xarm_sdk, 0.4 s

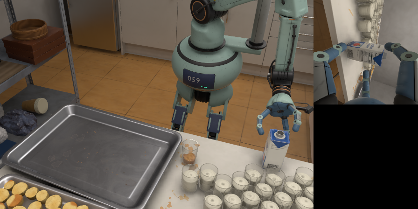R 396 351 84, 94 10 -34, 35 -46 82, 101, tips 0 -59 147, 51 29 147, -50 29 147. Camera 1229 236 720, -77 -28 -58, -35 94 1
arm.set_servo_cartesian([395.7, 351.4, 83.9, 112.6, -27.5, 85.2])
arm.set_gripper_position(604)
arm.move_thumb(0.0, -58.9, 146.6)
arm.move_index(50.8, 29.0, 146.8)
arm.move_middle(-50.1, 29.2, 146.6)

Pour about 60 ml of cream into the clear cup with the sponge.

arm.set_servo_cartesian([435.3, 356.4, 68.6, 112.6, -27.6, 85.3])
arm.set_gripper_position(556)
arm.move_thumb(0.0, -54.1, 146.8)
arm.move_index(46.8, 27.0, 146.8)
arm.move_middle(-47.1, 27.2, 146.6)
